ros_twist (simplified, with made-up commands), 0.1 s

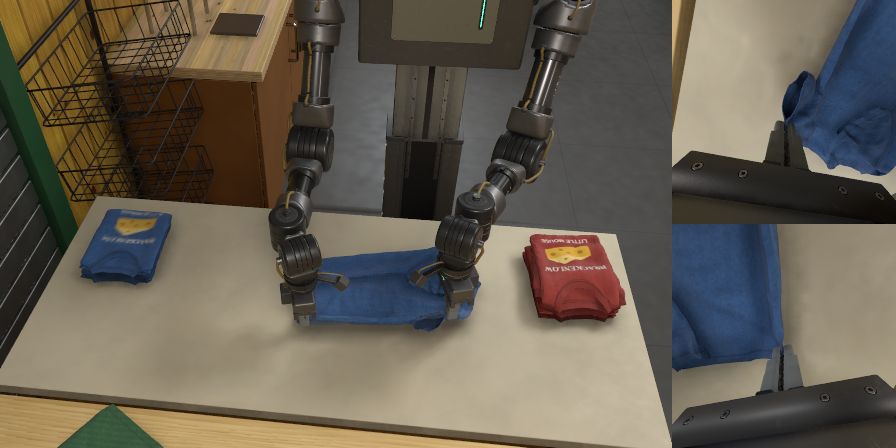R 542 -260 44, -3 0 -100, 97 23 -3, 3. L 541 53 103, 5 4 -100, -97 -25 -6, 3. Base. Camera 1446 -101 1205, -72 -7 -69, -9 100 0

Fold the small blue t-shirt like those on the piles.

right_twist: {linear: {x: -0.035, y: -0.007, z: 0.024}, angular: {x: -0.02, y: -0.10, z: 0.02}}
right_gripper: {position: 0.005}
left_twist: {linear: {x: -0.096, y: -0.022, z: 0.059}, angular: {x: -0.02, y: -0.44, z: 0.00}}
left_gripper: {position: 0.006}
cmd_vel: {linear: {x: 0.000, y: 0.000}, angular: {z: 0.00}}
